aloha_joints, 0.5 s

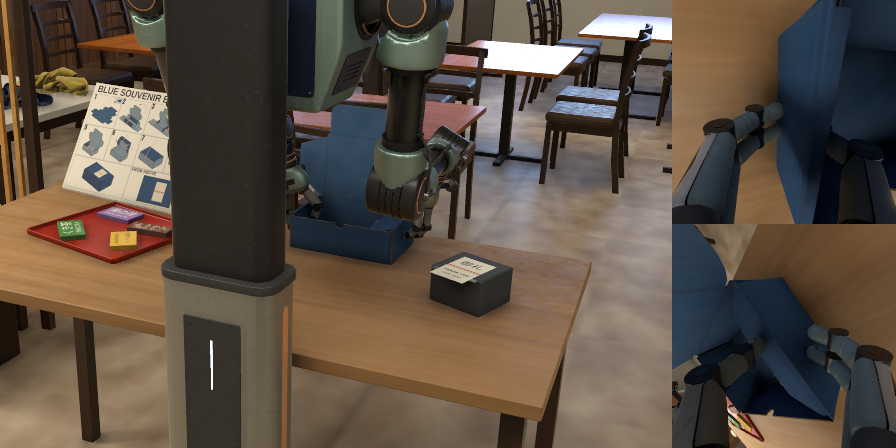R joints 1 -5 95 22 -79 127, 492 -108 75, 29 44 -85, -55 -65 -53, 42, tips 0 -27 146, 12 32 146, -12 32 146. L joints 10 -5 80 13 -85 89, 489 133 27, 8 -30 -95, -3 -95 30, 11, tips 0 21 143, 12 -8 144, -12 -8 144. Torso joints 840. Base. Camera -1281 -652 715, 88 35 -33, 38 -92 3
[0.173, -0.086, 1.398, 0.220, -1.488, 1.559, 0.09, 0.000, 0.021, 0.143, 0.012, -0.008, 0.144, -0.012, -0.008, 0.144, 0.023, -0.079, 1.654, 0.391, -1.373, 2.224, 0.33, 0.000, -0.027, 0.146, 0.012, 0.032, 0.146, -0.012, 0.032, 0.146, 0.840, 0.000, 0.000, 0.000]

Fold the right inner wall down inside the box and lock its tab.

[0.176, -0.087, 1.375, 0.220, -1.474, 1.556, 0.00, 0.000, -0.001, 0.134, 0.012, 0.008, 0.137, -0.012, 0.008, 0.137, 0.113, -0.035, 1.524, 0.521, -1.470, 1.805, 0.31, 0.000, -0.025, 0.144, 0.012, 0.032, 0.146, -0.012, 0.032, 0.146, 0.839, 0.000, 0.000, 0.000]
